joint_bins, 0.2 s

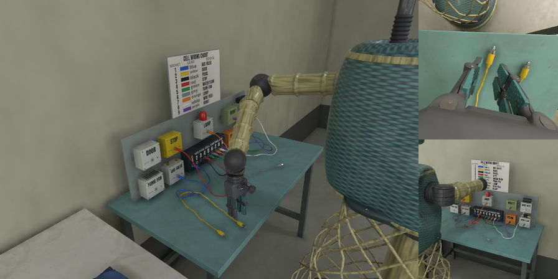R joints 86 3 64 110 -101 -65 -57, 454 210 61, -6 1 -100, 25 97 0, 32. Torso joints 754. Base. Camera -26 971 775, 58 -71 -40, -79 -61 -3

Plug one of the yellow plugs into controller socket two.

123 127 125 125 123 130 129 74 128 128 128 128
